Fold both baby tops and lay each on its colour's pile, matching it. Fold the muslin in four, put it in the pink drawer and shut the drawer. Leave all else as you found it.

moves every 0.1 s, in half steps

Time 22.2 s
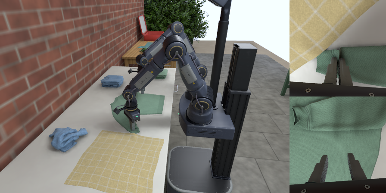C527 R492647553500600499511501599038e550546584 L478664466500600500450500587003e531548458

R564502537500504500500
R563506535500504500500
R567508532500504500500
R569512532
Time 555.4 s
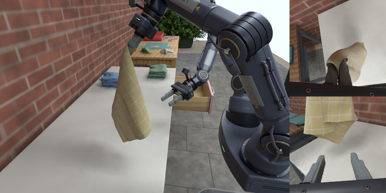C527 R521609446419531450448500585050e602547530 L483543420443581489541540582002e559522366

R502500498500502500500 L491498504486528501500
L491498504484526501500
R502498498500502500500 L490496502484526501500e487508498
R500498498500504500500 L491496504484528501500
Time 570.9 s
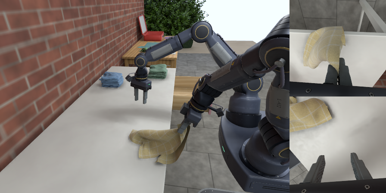C527 R490627480494600494423500564050e564535479 L532622405460591510477500403002e570520339

hold
R502500498500500500494
R499502484500504500500
R496502468500510500500
R494506448500516500500
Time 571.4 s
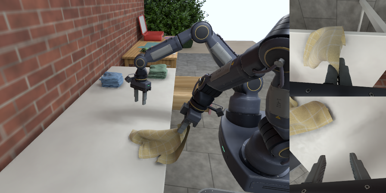C527 R490628477494600494425500566044e564535477 L532622405460591509477500403002e570520339

R491510436502518498494
R491512433502520498500
R491514433502520500500 L502500500
R491514435502522500500
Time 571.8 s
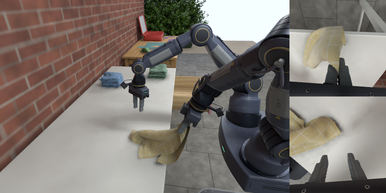C527 R487630463495600496435500576038e561536468 L532622405460591509477500403002e570520339

R489516435500522498500
R491518435500522498500
R491520436502522498500
R495522434502524498500
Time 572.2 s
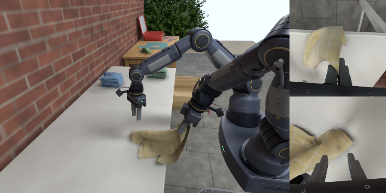C527 R485634449496600497449500586038e557540458 L532622405460591510477500403002e570520339

R499524433502526498500
R505526436500528498500
R510526437500526498500
R514530438502526498500
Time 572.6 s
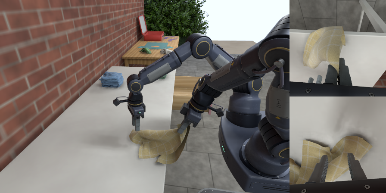C527 R485640435498600498467501594038e555545448 L532622405460591510477500403002e570520339

R516530440502526498500e498520447
R516528446500524498500e499520453
R516524456500520498500
R514520467500516498500
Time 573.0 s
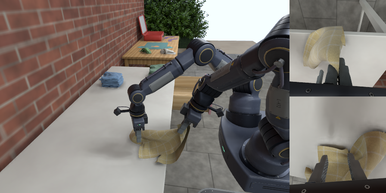C527 R488646425499600500482500598038e555549439 L532622405460591510477500403002e570520339

R510512478500510500500
R506506489500504500500
hold
hold
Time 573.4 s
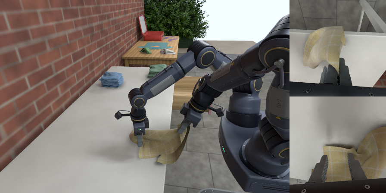C527 R490649420500600500488500599038e556550436 L532622405460591510477500403002e570520339

hold
hold
hold
R503498504
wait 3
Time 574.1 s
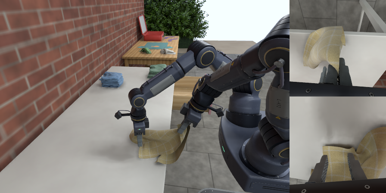C527 R490649421500600500488500599038e556550436 L532622405460591510477500403002e570520339

R502504500500502500500
R504514497500504500500
R505524495500504500500
R507530493500504500500
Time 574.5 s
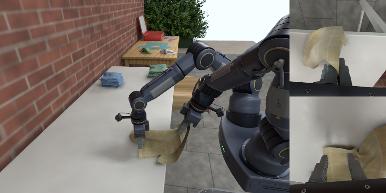C527 R490652420500600500491500600038e555551436 L532622405460591510477500403002e570520339

R506532491500504500500
R508532490500506500500
R507530493
R505524495500504502500
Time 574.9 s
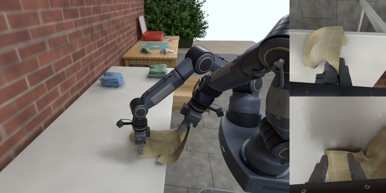C527 R491659418500600500494500600038e554555434 L532622405460591510477500403002e570520339

R505518497500504500500
R505512497
hold
R502500500
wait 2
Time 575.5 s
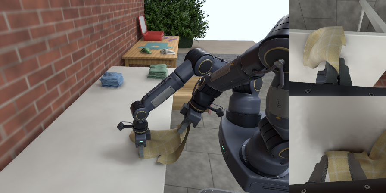C527 R492662417500600500495500600038e553557433 L532622405460591510477500403002e570520339

R502502502
R502510502
R502516502
R502518500
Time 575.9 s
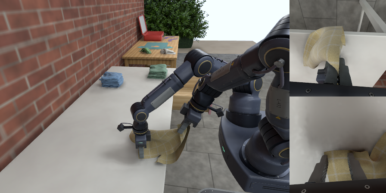C527 R492664417500600500495500600038e552558433 L532622405460591510477500403002e570520339

R502516500498500502500
hold
R502512500
R502508500
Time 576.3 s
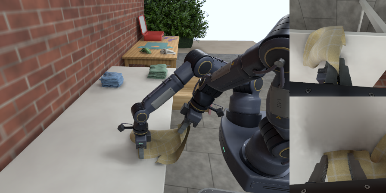C527 R491664417499600500496500600038e552558433 L533622405460591510477500403002e570520339

R502506500
hold
hold
R502504502
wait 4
R502504500500500500497
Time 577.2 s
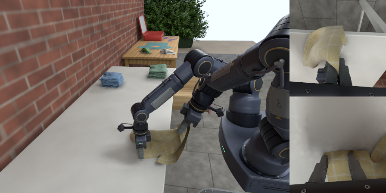C527 R491664417500600500496500600038e552558433 L532622405460591510477500403002e570520339

hold
R502506500
hold
hold
R502504502
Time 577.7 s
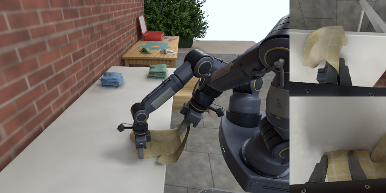C527 R491664417500600500496500600035e552558433 L532622405460591510477500403002e570520339

hold
R502506502500500500497
hold
R504506501500500500497
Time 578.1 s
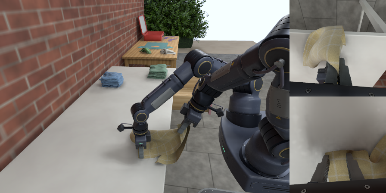C527 R491664417500600500496500600030e552558433 L532622405460591510477500403002e570520339

hold
R502504502500500500497
hold
R504506501500500500497
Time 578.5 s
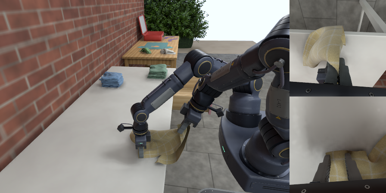C527 R491664417500600500496500600025e552558433 L532622405460591510477500403002e570520339

hold
R504506501500500500497
hold
R504506501500500500497
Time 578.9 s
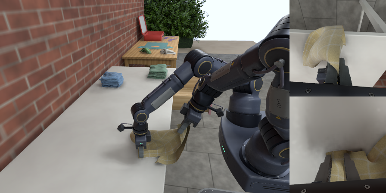C527 R491664417499600500496500600021e552558433 L532622405460591510477500403002e570520339

hold
R504504501500500500497
hold
R504506501500500498497
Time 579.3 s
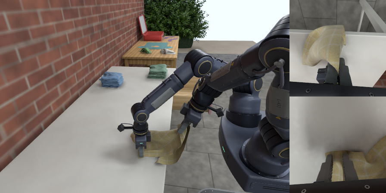C527 R491664417499600500496500600017e553558432 L532622405460591510477500403002e570520339

hold
R504506501500500500497
hold
hold
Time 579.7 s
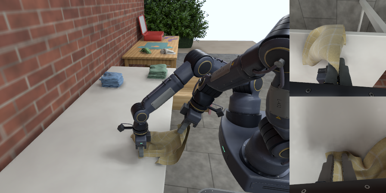C527 R491664417499600500496500600015e552558433 L532622405460591510477500403002e570520339

R502506502500500500497
hold
R504506501500500500497
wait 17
R504504501500500498496
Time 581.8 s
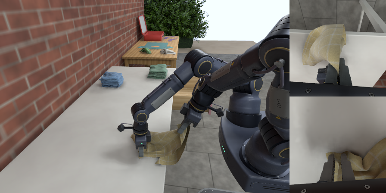C527 R491664417499600500496500600012e552558433 L532622405460591510477500403002e570520339

hold
R502506502500500500500
hold
R504504501500500500497
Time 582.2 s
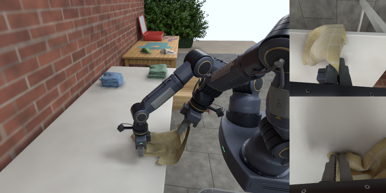C527 R491664417500600500496500600007e552558433 L532622405460591510477500403002e570520339

hold
hold
R504506501
R504506501500500500497
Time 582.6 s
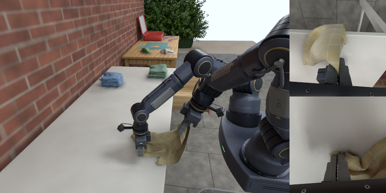C527 R491664417500600500496500600002e552558433 L532622405460591510477500403002e570520339

hold
R504504501
R504504501500500500504
hold
hold
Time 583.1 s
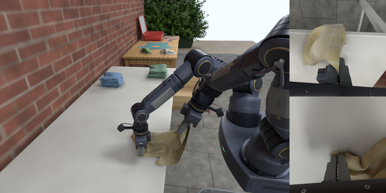C527 R491664417499600500496500600002e552558433 L532622405460591510477500403002e570520339

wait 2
R502496502
R501488504500502502500
R497474505
R497466507501502504500
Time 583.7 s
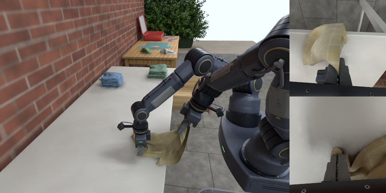C527 R491662417499600500496500600002e553556433 L532622405460591510477500403002e570520339

R495462507
R495462507499500504500
R495462505499500504500
R495462507501502504500
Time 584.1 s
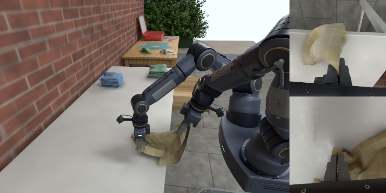C527 R490654419496600500497500600002e556551434 L532622405460591510477500403002e570520339

R495464507501502506500
R495464507
R495462507499500506500
R493464507499502506500
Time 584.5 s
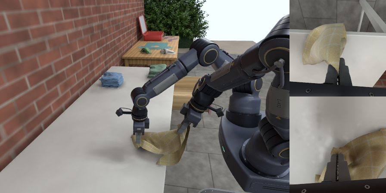C527 R488646420492600500498500600002e558547435 L532622405460591510477500403002e570520339

R493464507499502506500
R495464507
R495466505501500504500
R495472505501500504500
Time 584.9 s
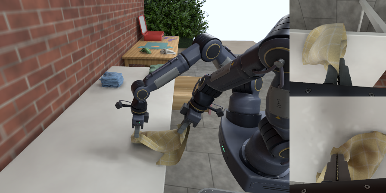C527 R486639421488599500499500600002e561543437 L532622405460591510477500403002e570520339

R497478505501500504500
R499484504
R500490502
hold
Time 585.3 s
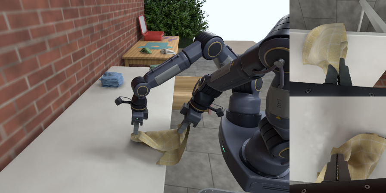C527 R486635422487599500499500600002e562541437 L532622405460591510477500403002e570520339

hold
R502500502
hold
hold
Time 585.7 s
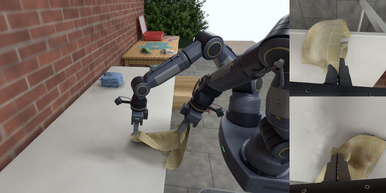C527 R485636422487599500499500600002e562541437 L532622405460591510477500403002e570520339

hold
hold
R504500501
R506504501498500502500
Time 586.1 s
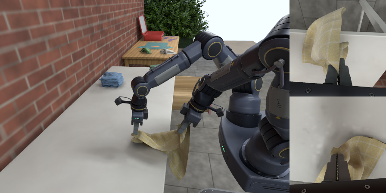C527 R486636422487599500499500600002e562541437 L532622405460591510477500403002e570520339

R510508500e500494512
R516514499501498504500e498492523
R518516498501496504500e496490531
R518514498499494506500e495490538
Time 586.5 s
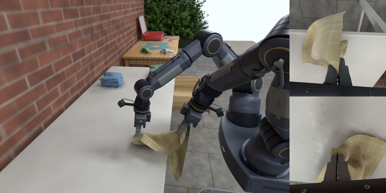C527 R488639421484599500497500600002e561540441 L532622405460591510477500403002e570520339

R518510498499494506500e495492544
R518506498499494506500e494494550
R512500498499494506500e491498557
R506492499498494509500e488502564 L502498502
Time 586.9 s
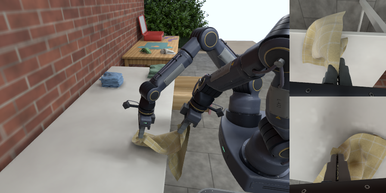C527 R491640421480598499493500600002e560538451 L532622405460591510477500403002e570520339

R500484500500494508500e488506570
R493472504500496508500e486512570
R485466507500500508500e486518570
R478460513498502509500e485524568
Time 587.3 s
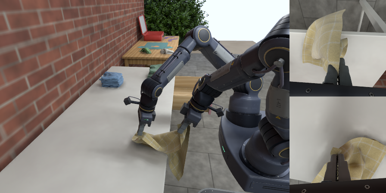C527 R490636421475597498490500599002e557540466 L532622405460591510477500403002e570520339

R475454515500502508500e486528564
R471448520500504508500e487530558
R470444522499508506500e488530551
R468444525499508506500e489532545
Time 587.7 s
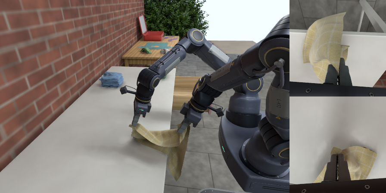C527 R483625425469595498494500600002e555546479 L532622405460591510477500403002e570520339

R471446526499510506500e489530537
R473446530499510506500e492526530
R476446531501510506500e493522524
R479454529501510504500e493520516
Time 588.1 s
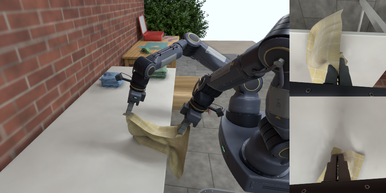C527 R477613431465593500501500600002e553551486 L532622405460591510477500403002e570520339

R482460524501510504500e494516509
R489472518e497510507
R496482511500504502500e498504502
Re498504500
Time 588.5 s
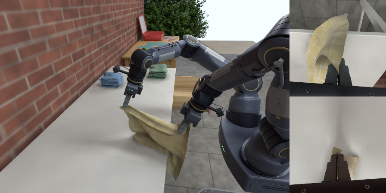C527 R474607435463593502506500600002e553553487 L532622405459591510477500403002e570520339

hold
hold
hold
R496492503500500502500 L503490504500500500500
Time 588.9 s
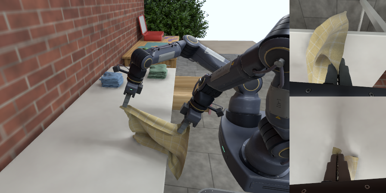C527 R474607435463593502506500600002e553553488 L532622405459591510477500403002e570520339

R493486506501500504500 L502480510500500502500
R491478508501500506500 L503472514501500504500
R488474511501502506500 L502464518
R488472511499502506500 L500460520499498504500
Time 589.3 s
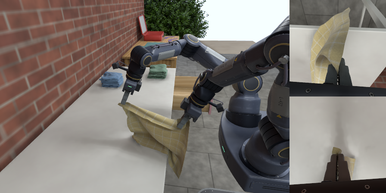C527 R472603437461592503507500600002e553552487 L532616408457590511477500403002e573519339

R486472511499502506500 L498460523499498504500
R486470513502502508500 L500462522501500504500
R486470511502502508500 L500462522501500504500
R488470511 L500462522
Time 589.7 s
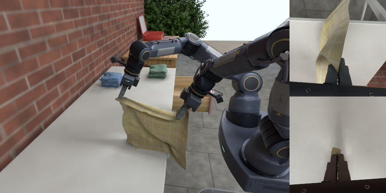C527 R469598439457590503508500600002e554550487 L531608413454588511478500403002e575518340

R486472513501502506500 L501460524501498504500
R485472515502502508500 L501460524
R485472515502502508500 L501462524501500504500
R484470513502502508500 L501464524501500504500
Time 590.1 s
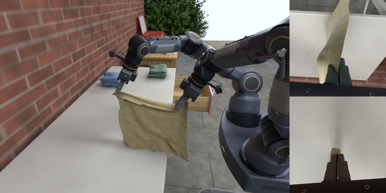C527 R466592441454588504509500600002e555549486 L530600418451586511478500402002e575518342

R484470513 L501462526500498502500
R484470513501502506500 L503464526500498502500
R486472513499502506500e498502498 L501464526501498504500
R486472513500502508500e498502500 L501464526
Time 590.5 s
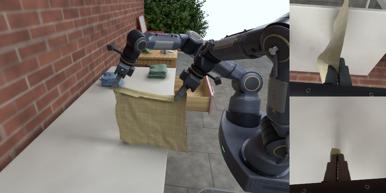C527 R462586444450587505511500599002e555548485 L530592423449585511480500402002e573518344

R485472515502502508500 L502462528500498502500
R484472513 L504464528498498502500
R485472515501502506500 L504464528499498504500
R485472517502502508500 L504466528501498504500
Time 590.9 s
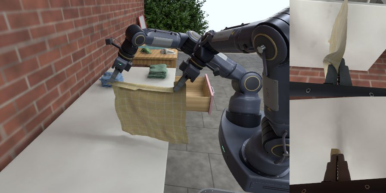C527 R459581447448585506512500599002e555548484 L529584429446584510481499402002e570518348

R483470518502502510500 L504466530
R483472518502502508500 L504466530500500502500
R484474520502504508500 L506466531500500502500
R484476524502504508500 L508468531500498500500
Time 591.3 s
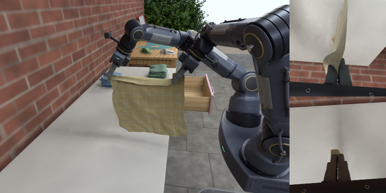C527 R457576450445583507513500599002e555547483 L528578435444582510482500402002e568518353

R485476526502504508500 L506470531500498500500
R484478524 L508474529500500500500
R486480519502502508500 L509476525500500500500
R487486515502502508500 L510480520
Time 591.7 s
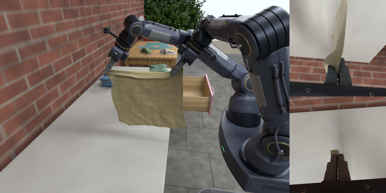C527 R454571454443581509515500599002e555546482 L527572442441580509484500401002e565519358

R490490512 L511486514
R491494508 L514492507
hold
hold
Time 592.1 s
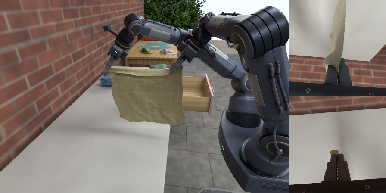C527 R454569456442581509516500599002e556546482 L527570444441580509484500401002e565519360

hold
hold
hold
hold
